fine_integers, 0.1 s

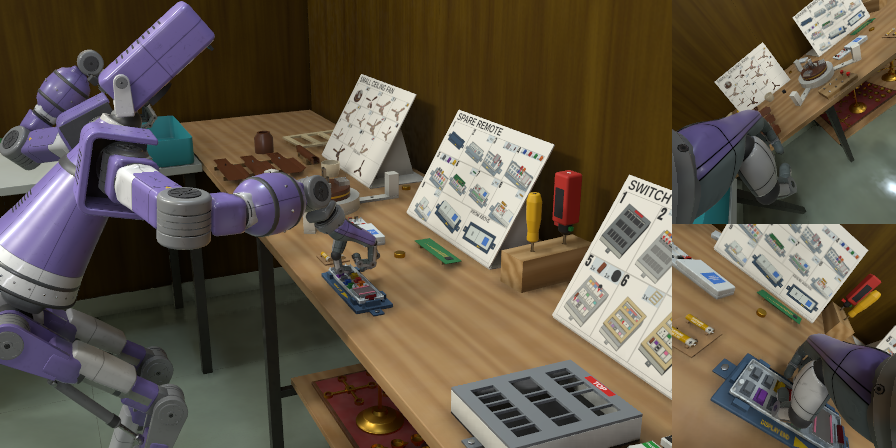R 517 -375 25, -1 0 -100, 100 -1 -1, 8, tips 18 31 106, 18 64 108, 6 43 74, -10 40 66. L 199 440 202, 0 0 -100, -100 9 0, 8, tips 18 -30 106, 18 -64 108, 6 -43 74, -10 -41 66. Base. Camera -70 -1825 696, 33 88 -34, 93 -36 -3
51682,-37514,2481,-22276,-22067,123,806,1759,3051,10622,1775,6365,10803,647,4349,7405,-987,4003,6611,19916,43972,20229,21227,-23140,81,800,1794,-3044,10596,1756,-6377,10816,632,-4310,7429,-1001,-4054,6577,0,0,0

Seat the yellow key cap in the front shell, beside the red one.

51715,-37499,1731,-22274,-22077,130,829,1762,3032,10625,1840,6295,10790,645,4351,7417,-984,3986,6607,19935,43966,20225,21227,-23140,81,810,1786,-3021,10604,1742,-6360,10812,628,-4323,7453,-1000,-4047,6532,11,7,1
